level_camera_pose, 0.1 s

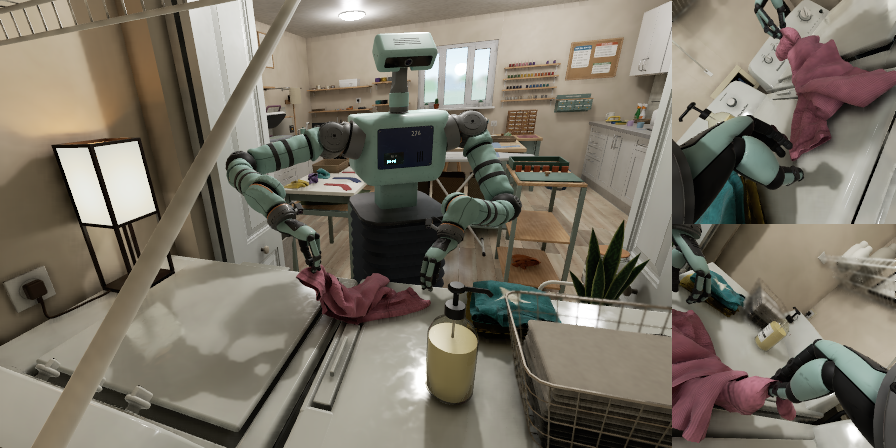R -64 328 622, 21 95 -23, 65 -31 -70, 0, tips 13 31 106, 18 41 105, 6 42 106. L 209 429 700, -11 98 -13, 62 17 76, 27, tips 13 -21 105, 19 -61 107, 4 -61 106. Base. Camera 470, -2 35 94, 100 6 0
R484582406521595477565469430000t500500500i500500500m500500500 L552607425489598487562517576027t500500500i500500500m500500500 B500500500

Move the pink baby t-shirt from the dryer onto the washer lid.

R485583406521595477565469430000t503529486i497481490m499491495 L552606424490599488555515582045t500511500i498494499m500492499
